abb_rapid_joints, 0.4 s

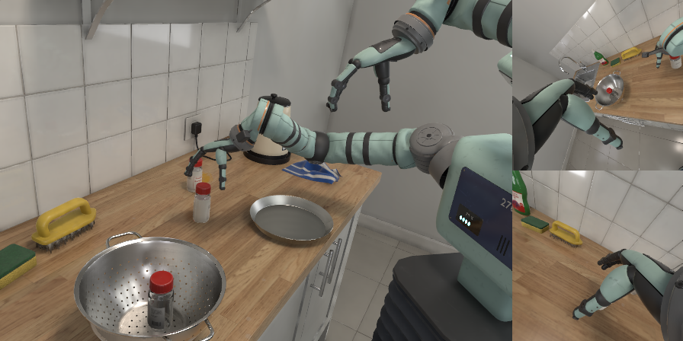R joints 54 55 -22 100 75 -114 122, 601 -310 160, 27 26 -93, 69 -72 0, 81, tips 12 -10 103, 18 89 104, 3 90 105. L joints 146 39 -83 86 141 -111 114, 403 -50 428, 0 0 -100, -100 0 0, 81, tips 13 10 103, 18 -89 104, 3 -89 105. Torso joints 267. Camera 750 523 583, -28 -86 -42, -96 25 13
T_ROB_R: MoveAbsJ [54.1,54.8,-22.3,99.7,75.1,-114.4,122.3], vmax, fine, tool0;
T_ROB_R: g_MoveTo 80.6;
T_ROB_R: Set_thumb [12.5,-10.3,103.2];
T_ROB_R: Set_index [18.1,88.9,103.9];
T_ROB_R: Set_middle [3.5,89.8,105.5];
T_ROB_L: MoveAbsJ [145.7,38.8,-82.7,85.5,141.0,-110.5,114.0], vmax, fine, tool0;
T_ROB_L: g_MoveTo 80.6;
T_ROB_L: Set_thumb [12.7,10.3,103.3];
T_ROB_L: Set_index [17.8,-89.0,104.3];
T_ROB_L: Set_middle [3.4,-89.5,105.3];
Set_torso [266.6];

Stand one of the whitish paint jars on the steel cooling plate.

T_ROB_R: MoveAbsJ [44.9,63.3,-16.5,101.3,76.3,-110.6,119.1], vmax, fine, tool0;
T_ROB_R: Set_thumb [12.5,-10.6,103.7];
T_ROB_R: Set_index [18.0,89.5,105.0];
T_ROB_R: Set_middle [3.5,90.0,105.4];
T_ROB_L: MoveAbsJ [145.6,38.8,-82.7,85.5,140.9,-110.5,114.0], vmax, fine, tool0;
